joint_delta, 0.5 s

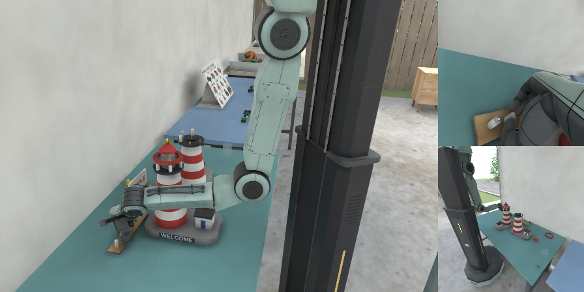R joints 18 1 84 -36 -66 68, 497 -241 19, 1 -5 -100, 24 -97 5, 7, tips 22 37 129, 24 74 130, 8 52 90, -13 49 79. Torso joints 721. Base. Camera 475 758 810, -28 -86 -42, -95 30 1

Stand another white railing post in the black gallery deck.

R501499498500503501493t500505500i501491500m500500500r500500500 B500500500
